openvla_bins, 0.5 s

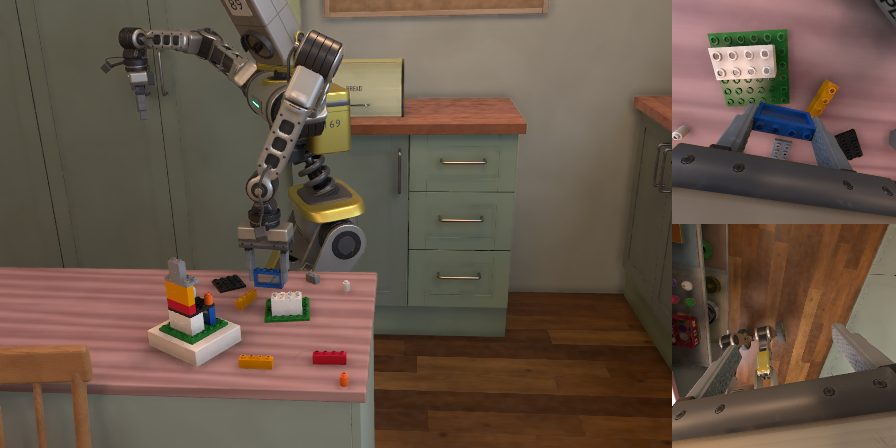R -566 -327 2073, 3 93 36, -31 -33 89, 110. L -148 114 1556, 3 93 36, -97 -6 22, 63. Base. Camera 725, -3 -93 -36

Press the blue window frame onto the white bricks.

128 128 128 128 128 128 255 158 148 121 126 81 109 122 128 128 128
